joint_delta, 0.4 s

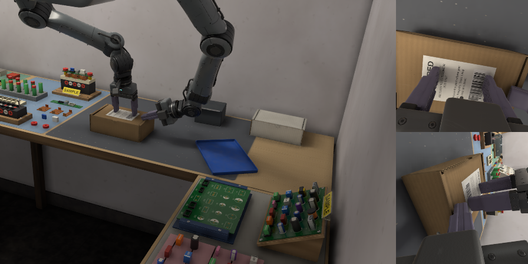R joints 39 27 -101 51 -7 47 -60, 405 -74 83, -1 91 -41, 0 41 91, 0. L joints 40 12 -81 70 -52 -49 124, 417 19 87, 18 0 -98, 0 -100 0, 71. Torso joints 773. Base. Camera -976 -685 736, 87 25 -42, 31 -95 9

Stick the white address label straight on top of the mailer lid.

R500498498499498491501501 L498512505519492494506460 B500500500
